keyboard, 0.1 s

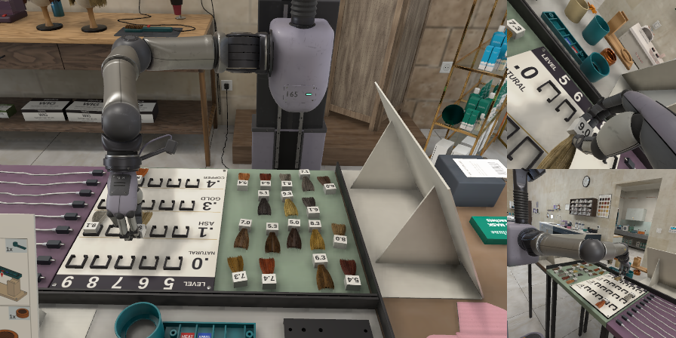R -219 497 502, 1 99 11, 0 11 -99, 19, tips 13 24 105, 19 55 105, 5 55 105, -9 35 49. Base. Camera 1433, 1 58 82, 100 -1 0

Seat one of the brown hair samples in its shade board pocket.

> a21 f5 s6 x15
